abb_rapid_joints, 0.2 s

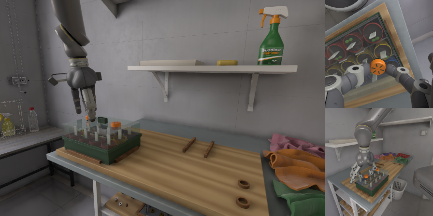R joints -17 27 48 120 -52 49 -19, 333 395 144, 13 4 -99, -14 99 2, 26, tips 0 -28 175, 30 101 174, 0 22 178, -30 95 176. Torso joints 752. Base. Camera 326 -269 294, 42 89 -19, 91 -42 3
MoveAbsJ [-17.0,26.7,48.2,120.3,-52.3,48.8,-19.4], vmax, fine, tool0;
g_MoveTo 26.2;
Set_thumb [0.0,-28.0,175.3];
Set_index [30.3,100.5,174.2];
Set_middle [0.0,21.5,177.7];
Set_ring [-30.3,95.1,175.9];
Set_torso [752.5];
Set_base [0.0,0.0,0.0];

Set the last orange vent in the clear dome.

g_MoveTo 24.5;
Set_index [30.3,100.2,174.4];
Set_middle [0.0,21.6,177.8];
Set_ring [-30.3,94.8,176.1];
Set_base [-0.1,0.0,0.0];
